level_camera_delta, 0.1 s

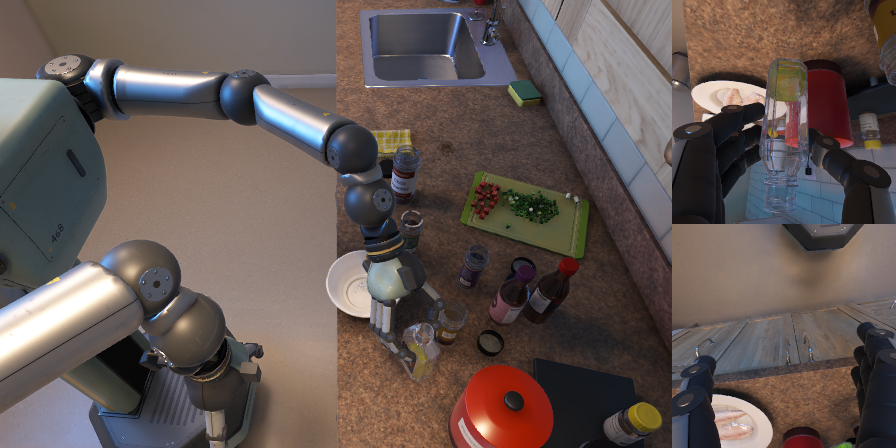R -165 656 200, 0 100 0, 8 0 100, 126, tips 0 -75 145, 23 74 147, 0 74 147, -23 74 147. L 114 651 287, 32 72 -62, 89 -1 45, 34, tips 0 26 145, 23 -25 146, 0 -25 147, -23 -25 147. Camera 828, -2 78 63, 100 2 0

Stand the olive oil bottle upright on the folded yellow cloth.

R500500500500500500500 L495499512500498500485t500486496i500506498m500507498r500507498
